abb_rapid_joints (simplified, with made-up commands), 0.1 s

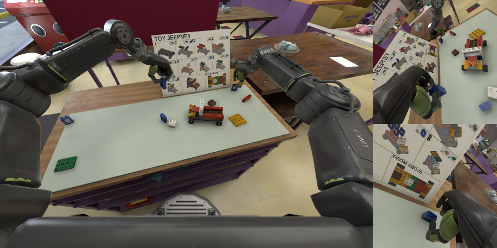R joints 85 29 -83 43 75 -55 15, 721 -286 54, -1 -1 -100, 100 3 -1, 22, tips 17 21 107, 17 73 107, 6 43 74, -10 40 66, -21 39 59. L joints 94 35 -81 79 97 -64 -10, 583 104 156, 1 0 -100, -59 81 -1, 3, tips 17 -34 106, 18 -59 108, 7 -44 65, -10 -40 58, -22 -41 53. Torso joints 276. Base. Head 0 52. Camera 98 0 477, 61 0 -79, 0 -100 0
T_ROB_R: MoveAbsJ [85.3,28.6,-83.0,42.6,74.7,-54.5,14.7], v10, fine, tool0;
T_ROB_R: g_MoveTo 22.0;
T_ROB_R: Set_thumb [16.8,21.2,106.5];
T_ROB_R: Set_index [16.5,73.0,107.3];
T_ROB_R: Set_middle [6.5,43.4,73.9];
T_ROB_R: Set_ring [-9.9,40.3,66.2];
T_ROB_R: Set_little [-21.2,39.0,59.5];
T_ROB_L: MoveAbsJ [93.8,34.9,-81.3,79.1,97.0,-64.3,-10.2], v10, fine, tool0;
T_ROB_L: g_MoveTo 2.8;
T_ROB_L: Set_thumb [17.4,-33.6,105.6];
T_ROB_L: Set_index [18.2,-59.2,107.8];
T_ROB_L: Set_middle [6.7,-43.6,64.7];
T_ROB_L: Set_ring [-10.1,-40.1,57.8];
T_ROB_L: Set_little [-21.5,-40.7,52.6];
Set_torso [275.9];
Set_base [0.0,0.0,0.0];
Set_head [0.0,52.0];

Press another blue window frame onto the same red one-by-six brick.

T_ROB_R: MoveAbsJ [85.4,28.6,-83.0,42.7,74.7,-54.6,14.6], v10, fine, tool0;
T_ROB_R: g_MoveTo 22.1;
T_ROB_R: Set_thumb [16.8,21.3,106.5];
T_ROB_R: Set_index [16.9,72.9,106.8];
T_ROB_R: Set_middle [6.5,43.5,74.0];
T_ROB_R: Set_ring [-9.9,40.4,65.7];
T_ROB_R: Set_little [-20.9,38.9,59.5];
T_ROB_L: MoveAbsJ [98.4,30.2,-87.4,87.5,85.2,-61.0,19.4], v400, fine, tool0;
T_ROB_L: g_MoveTo 0.0;
T_ROB_L: Set_thumb [17.6,-38.1,103.4];
T_ROB_L: Set_index [19.3,-53.0,105.0];
T_ROB_L: Set_middle [6.7,-44.6,63.1];
T_ROB_L: Set_ring [-10.0,-41.1,57.0];
T_ROB_L: Set_little [-21.4,-41.6,50.8];
Set_torso [274.7];
